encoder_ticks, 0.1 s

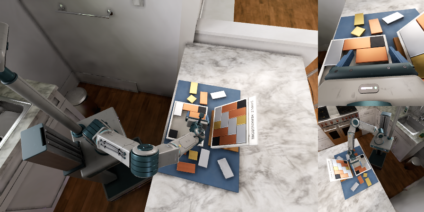R joints -115 -56 -131 104 -141 -29 -117, 628 -114 49, 56 63 -54, 75 -67 0, 106. Torso joints 559. Base. Camera 242 -425 988, 19 45 -87, 89 -46 -4
735,1410,556,3228,445,1717,714,106,559,0,0,2048

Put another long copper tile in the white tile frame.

683,1449,540,3195,437,1697,771,66,559,0,0,2048
